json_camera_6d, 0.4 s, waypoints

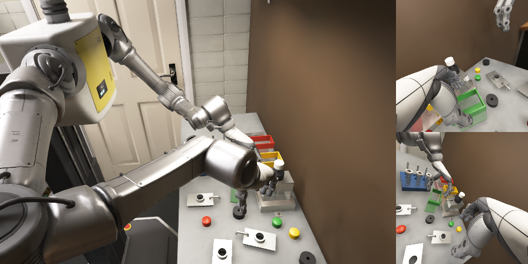R 139 172 643, 7 82 57, 68 -46 57, 69, tips 12 8 134, 25 94 136, 7 93 135, -11 94 131. L 154 129 892, -3 95 30, -95 -12 28, 73, tips 11 -7 134, 25 -96 135, 6 -96 135, -11 -96 131. Base. Camera 1615, -7 -82 -57
{"right": {"position": [0.139, 0.172, 0.643], "rotation": [-0.732, -0.344, 0.587, 0.677, -0.460, 0.575], "gripper": 0.069, "thumb": [0.012, 0.008, 0.134], "index": [0.025, 0.094, 0.136], "middle": [0.007, 0.093, 0.135], "ring": [-0.011, 0.094, 0.131]}, "left": {"position": [0.154, 0.129, 0.892], "rotation": [-0.303, 0.281, -0.911, -0.953, -0.118, 0.280], "gripper": 0.073, "thumb": [0.011, -0.007, 0.134], "index": [0.025, -0.096, 0.135], "middle": [0.006, -0.096, 0.135], "ring": [-0.011, -0.096, 0.131]}, "base": [0.000, 0.000, 0.000]}

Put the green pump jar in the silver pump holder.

{"right": {"position": [0.139, 0.172, 0.643], "rotation": [-0.732, -0.345, 0.587, 0.677, -0.460, 0.574], "gripper": 0.069, "thumb": [0.011, 0.008, 0.134], "index": [0.025, 0.094, 0.136], "middle": [0.007, 0.093, 0.135], "ring": [-0.011, 0.093, 0.131]}, "left": {"position": [0.158, 0.162, 0.915], "rotation": [-0.301, 0.282, -0.911, -0.953, -0.114, 0.280], "gripper": 0.063, "thumb": [0.012, -0.012, 0.134], "index": [0.025, -0.090, 0.135], "middle": [0.006, -0.091, 0.135], "ring": [-0.011, -0.091, 0.131]}, "base": [0.000, 0.000, 0.000]}
